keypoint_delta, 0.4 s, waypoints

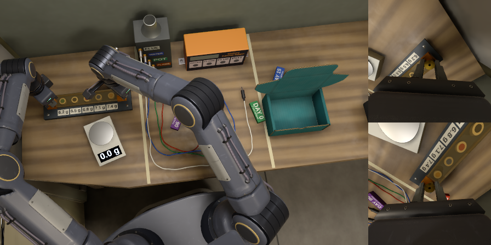R -207 1079 409, -1 100 0, -77 0 64, 27. L -434 1079 382, 0 100 0, -76 0 65, 26. Base. Camera 1965, 0 96 27, 100 0 0

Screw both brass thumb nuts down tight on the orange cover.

R502500502467499488535500509 L500500500534500510468500490 B500500500
